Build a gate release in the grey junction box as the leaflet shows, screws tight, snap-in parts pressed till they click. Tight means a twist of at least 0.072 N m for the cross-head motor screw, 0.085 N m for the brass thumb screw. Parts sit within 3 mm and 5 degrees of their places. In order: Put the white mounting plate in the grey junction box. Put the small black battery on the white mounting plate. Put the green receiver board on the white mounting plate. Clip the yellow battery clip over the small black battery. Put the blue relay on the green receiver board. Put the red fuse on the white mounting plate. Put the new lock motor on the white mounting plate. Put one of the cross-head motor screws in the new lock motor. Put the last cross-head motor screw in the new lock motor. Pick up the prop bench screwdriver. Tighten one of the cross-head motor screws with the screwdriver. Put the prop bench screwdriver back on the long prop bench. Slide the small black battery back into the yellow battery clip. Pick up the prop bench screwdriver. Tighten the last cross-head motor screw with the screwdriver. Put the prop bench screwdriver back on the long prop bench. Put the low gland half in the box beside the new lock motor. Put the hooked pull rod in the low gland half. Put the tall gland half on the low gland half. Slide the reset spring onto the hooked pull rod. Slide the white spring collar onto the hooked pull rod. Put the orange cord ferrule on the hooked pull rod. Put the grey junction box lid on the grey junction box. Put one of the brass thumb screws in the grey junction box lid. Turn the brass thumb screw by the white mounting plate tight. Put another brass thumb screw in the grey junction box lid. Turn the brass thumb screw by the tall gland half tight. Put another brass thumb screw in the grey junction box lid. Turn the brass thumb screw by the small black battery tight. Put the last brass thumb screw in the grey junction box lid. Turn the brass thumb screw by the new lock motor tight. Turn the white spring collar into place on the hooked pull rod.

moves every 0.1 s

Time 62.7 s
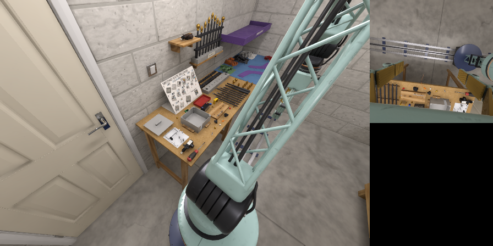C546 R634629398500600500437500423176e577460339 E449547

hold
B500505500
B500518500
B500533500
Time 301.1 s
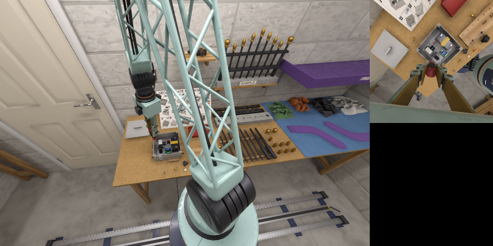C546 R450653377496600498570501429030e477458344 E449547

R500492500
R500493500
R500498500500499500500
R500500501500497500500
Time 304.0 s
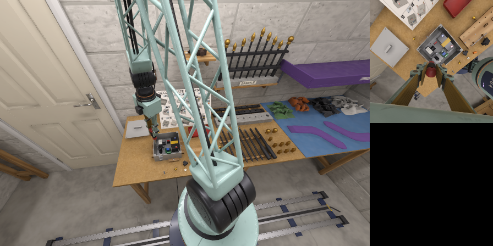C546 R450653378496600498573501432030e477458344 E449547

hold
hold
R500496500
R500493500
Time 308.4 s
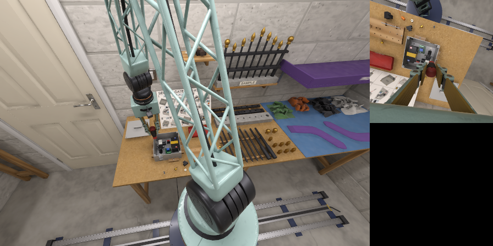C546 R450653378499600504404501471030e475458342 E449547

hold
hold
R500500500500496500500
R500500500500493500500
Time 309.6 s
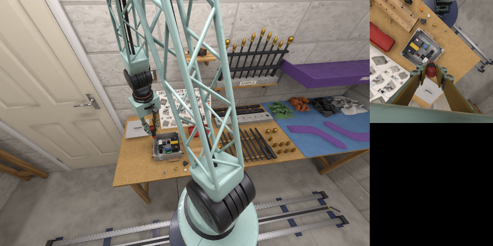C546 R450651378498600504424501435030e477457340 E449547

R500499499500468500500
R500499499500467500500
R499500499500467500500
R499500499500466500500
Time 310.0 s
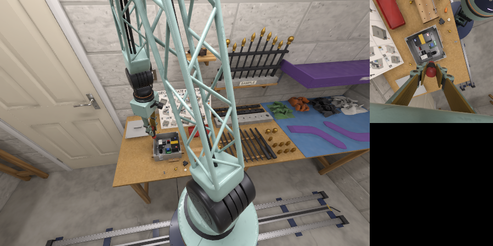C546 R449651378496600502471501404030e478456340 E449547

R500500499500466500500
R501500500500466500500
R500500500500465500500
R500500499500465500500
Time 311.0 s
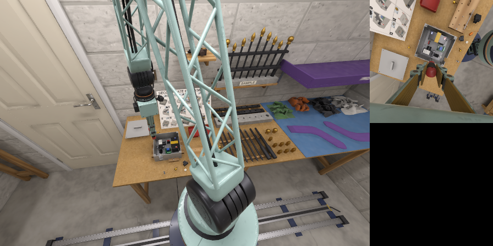C546 R449651377496600499538501408030e478457342 E449547

hold
R500502500
R500504500
R500505501
R500504500
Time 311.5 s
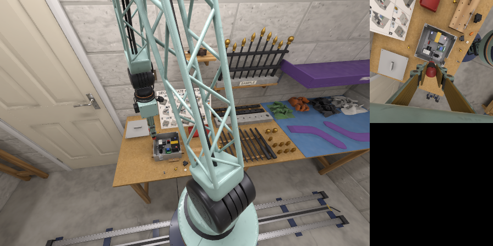C546 R449652377496600499538501408030e477458343 E449547

R500503500
hold
hold
hold
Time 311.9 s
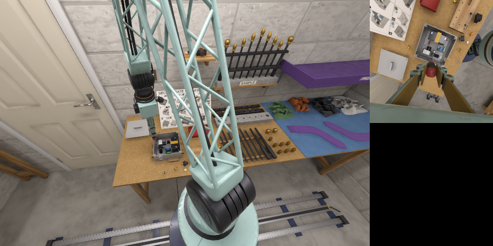C546 R449653377496600499538501408030e477458343 E449547

R500496500
R501492500
hold
R501498501
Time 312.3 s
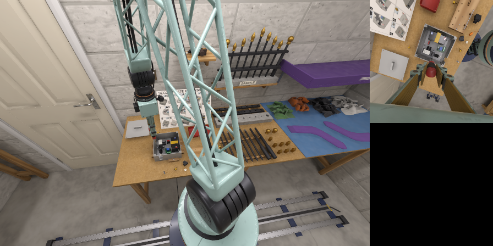C546 R450651377496600499538501408030e478457342 E449547

R501502501
R501504500500499500500
R500505500
R499504500
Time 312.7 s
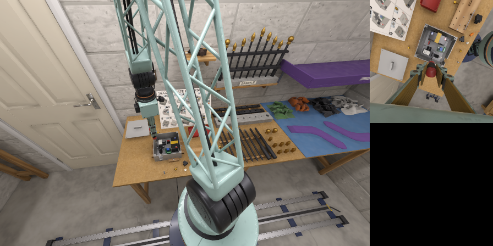C546 R450653377496600499539501408030e478458343 E449547

hold
R500502500
hold
hold
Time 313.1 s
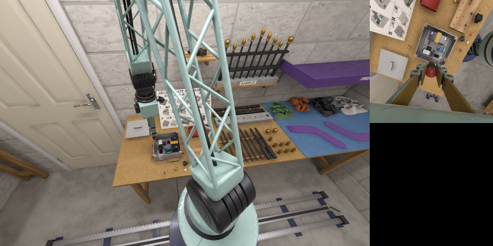C546 R450653377495600499539501408030e477458344 E449547

hold
hold
R500496500
R500492499
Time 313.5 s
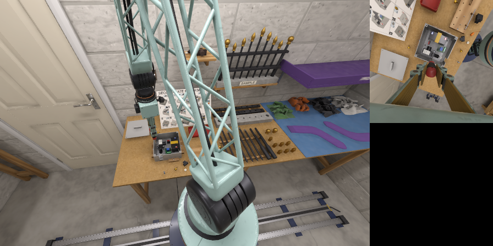C546 R450653377495600500539501408030e478458343 E449547

R498494499
R497498500
R498502500
R499504500
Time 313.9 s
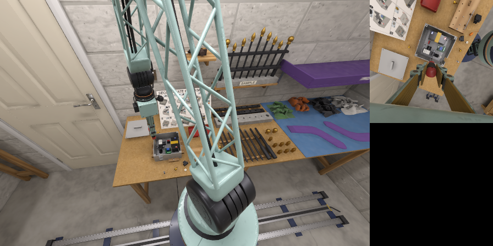C546 R449651377496600499539501408030e478457342 E449547

R499505500
R500504500
R501502500
hold
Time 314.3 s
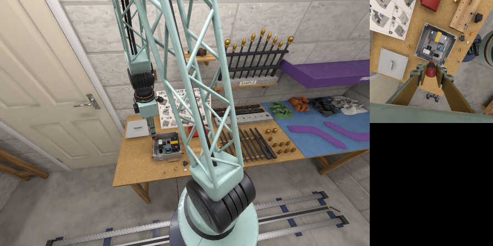C546 R449653377496600499539501408030e477458343 E449547

R500502500
hold
R500502500500503500500
R500503501500515500500
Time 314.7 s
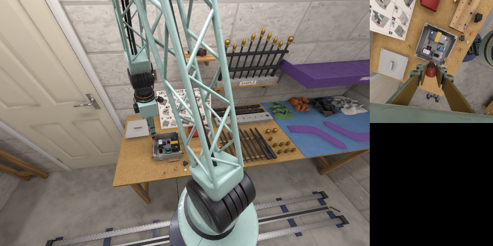C546 R449653377496600499538501407030e477458343 E449547

R499503501500528500500
R499503501500524500500
R500503500500511500500
hold
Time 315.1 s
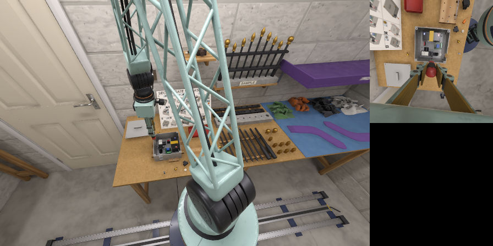C546 R449653378496600500509501400030e477458343 E449547

hold
R500503500500515500500
R500503501500529500500
R500503501500525500500
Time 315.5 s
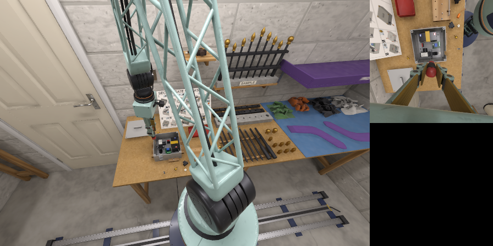C546 R449653378496600501487501401030e477458343 E449547

R500503501500511500500
hold
hold
hold
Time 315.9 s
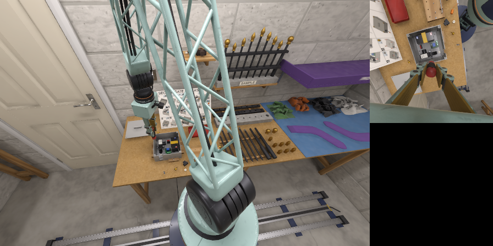C546 R449653378496600502477501403030e476458343 E449547

hold
hold
R499501499
hold
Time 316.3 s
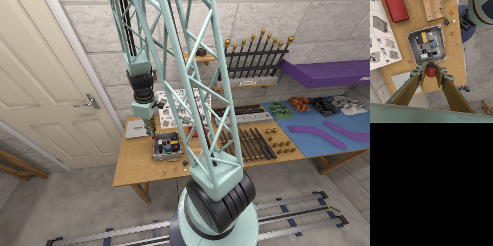C546 R449653378496600502477501403030e476458343 E449547

R500501499
hold
hold
R500501500500514500500
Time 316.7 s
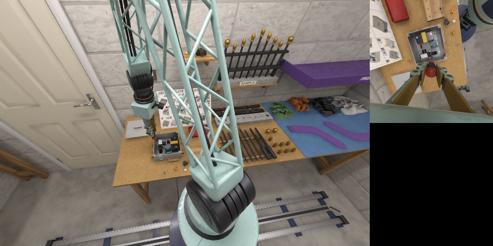C546 R449653378496600502477501403030e476458343 E449547

R500501501500528500500
R500501501500525500500
R500501500500512500500
hold
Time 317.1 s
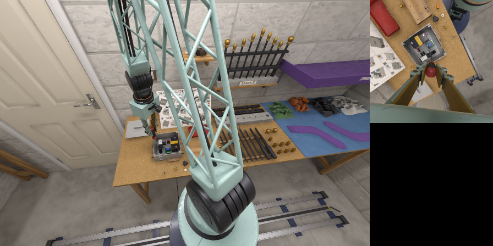C546 R449653378497600503449501414030e475458342 E449547

hold
R501500501500514500500
R501500501500528500500
R501501501500526500500
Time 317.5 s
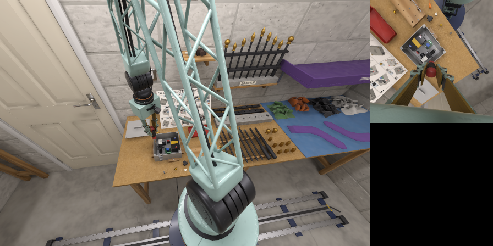C546 R449653378497600504432501427030e475458342 E449547

R500501500499513500500
hold
hold
hold
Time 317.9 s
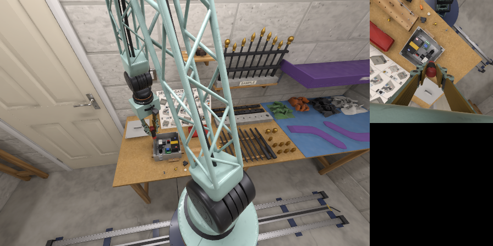C546 R449653379498600504425501434030e475458342 E449547

hold
hold
hold
hold
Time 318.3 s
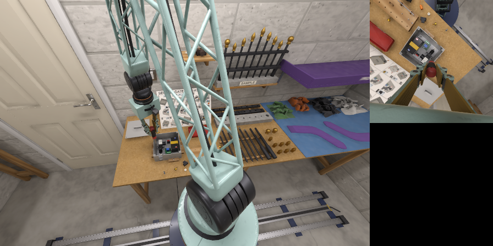C546 R449653379498600504424501434030e475458342 E449547

hold
hold
hold
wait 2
R500495500
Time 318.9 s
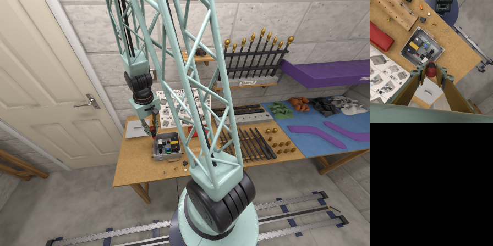C546 R449653379498600504425501434030e475458342 E449547

R500488500
R500479499
R500474499500499501500
R498474499500495502500
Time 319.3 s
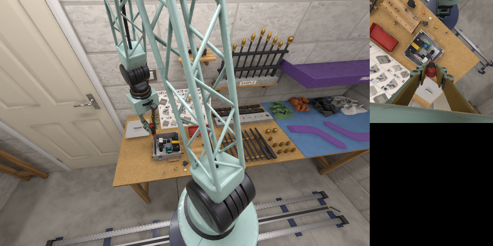C546 R450645378500600504426503433031e479454336 E449547

R496477499500489503500
R495481498500483503500
R496487496500479502500
R494491496500476502500
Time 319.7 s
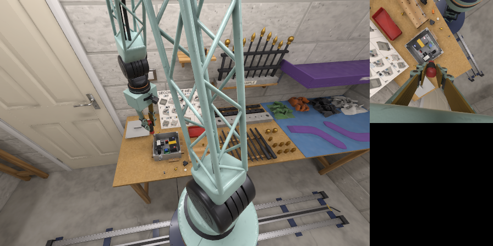C546 R448638377497600504447501415030e484451329 E449547

R495493495500476500500
R495494494499476500500
R494495492499476500500
R494495492500476500500
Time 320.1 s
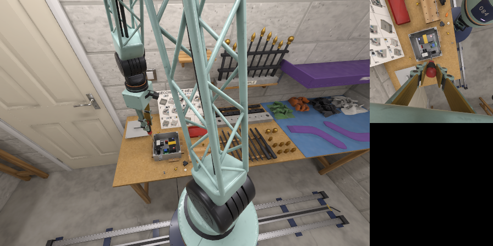C546 R446636374496600502477501403030e485449326 E449547

R493495491500476500500
R492496491499477500500
R492496491499477501500
R491496490499477501500
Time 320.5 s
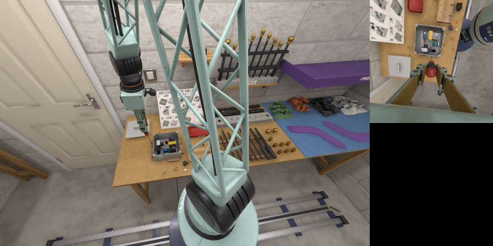C546 R442634370496600500518501402030e485449323 E449547

R492496489500477501500
R491497490500477500500
R491498489499476500500
R491499489499476500500
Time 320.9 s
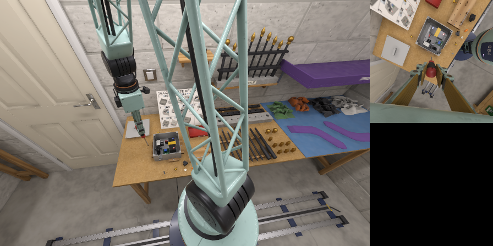C546 R438633365496600499552501415030e484448320 E449547

R491499489499477501500
R491499489499477501500
R491500489499477501500
R491500489499477500500
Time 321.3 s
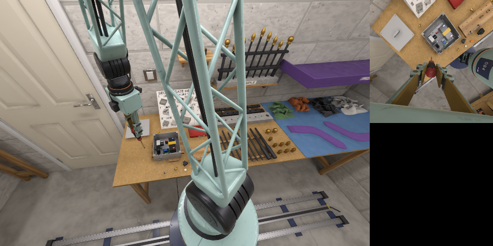C546 R434633360497600497579501438030e482448319 E449547

R491500489500477500500
R491501489500476501500
R491501489499476501500
R492501490499477500500
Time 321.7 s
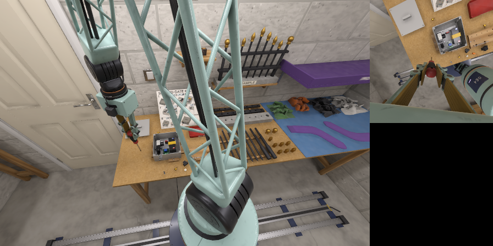C546 R431633356498600497594501467030e479449317 E449547

R492502490499477500500
R492503491499477501500
R493503492499477501500
R494503492500476501500
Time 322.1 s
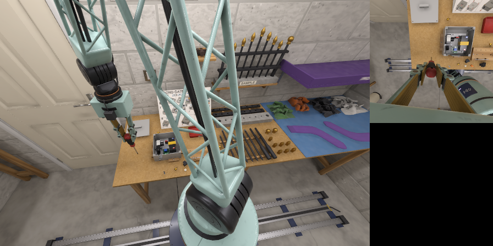C546 R427634352499600496600501502030e476449317 E449547

R494503492500476500500
R495504493500477500500
R495504495499479500500
R497502497499487501500
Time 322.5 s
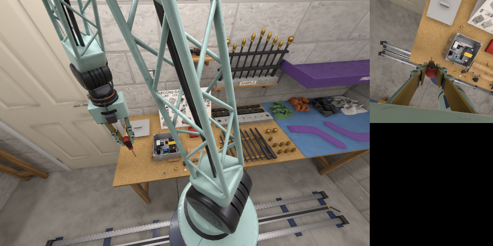C546 R425636349501600496592500539030e473450316 E449547

hold
hold
hold
hold
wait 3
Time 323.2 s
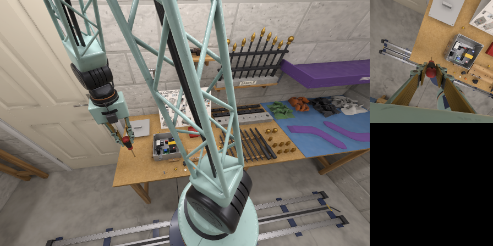C546 R425636349500600495592501540030e473450316 E449547

hold
R499502498500489500500
R498504497500480500500
R497504497501481499500
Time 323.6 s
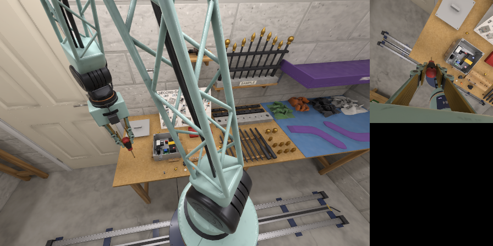C546 R424637348502600496582501557030e472451317 E449547

R498502498500487500500
R499501499500493500500
hold
hold
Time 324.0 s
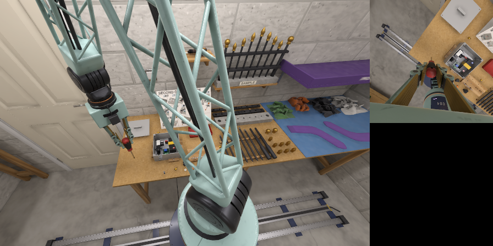C546 R424638348502600496577501564030e470451317 E449547

hold
R500498499498505497500
R499496498497510493500
R496495498497515489500
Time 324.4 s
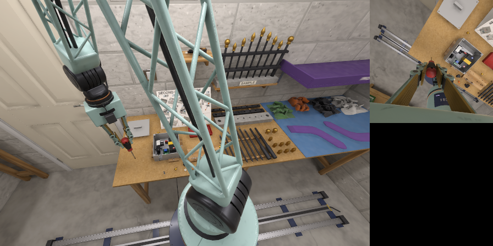C546 R423637347508599493583497556030e468452317 E449547

R495495496497518487500
R493496495498519485500
R493497494499519485500
R491498493501518484500
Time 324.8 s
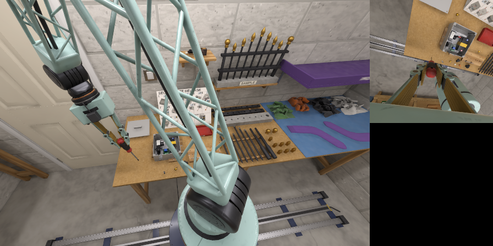C546 R421635345524596487592481533030e458457320 E449547

R491499492503518484500
R490501492505517484500
R490503492506517484500
R489505491507516484500
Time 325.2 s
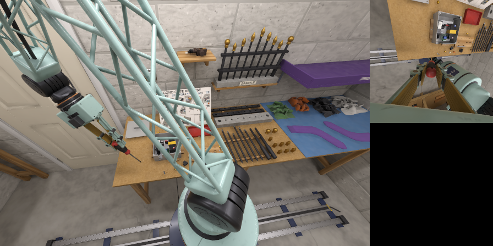C546 R416635341545588485589455502030e443465322 E449547

R489506491508516483500
R488509491510515483500
R488511491511514484500
R488513490512513484500
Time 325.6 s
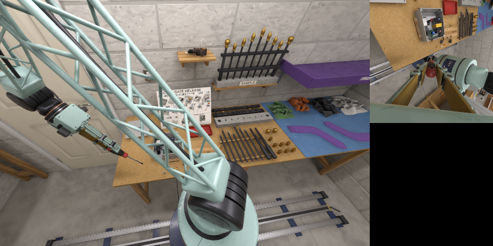C546 R411639338562577486573436475030e425477322 E449547

R489514491513512485500
R489517491515511485500
R490519491516510485500
R489522491517509486500
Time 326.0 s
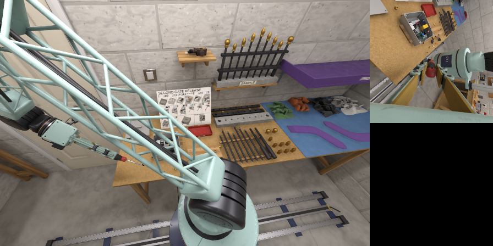C546 R406646334576564491551431448030e407492321 E449547

R489524492517509487500
R490526492518508487500
R491529493519507488500
R492532493519506488500
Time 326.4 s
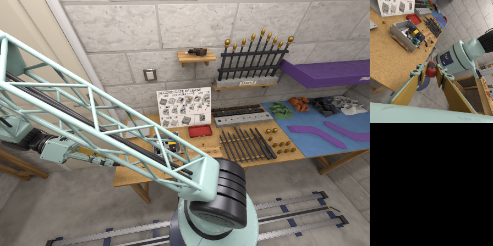C546 R402658330587549497530441425030e390513318 E449547

R493534494520505489500
R493536494521504489500
R494538494521503490500
R494542496521501491500
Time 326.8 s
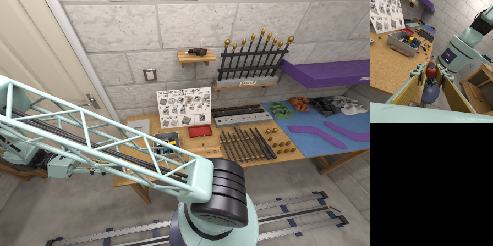C546 R399672328593536503518461410030e375538313 E449547

R495544497522501491500
R496546496522500492500
R498545497520499493500
R499537498515499495500
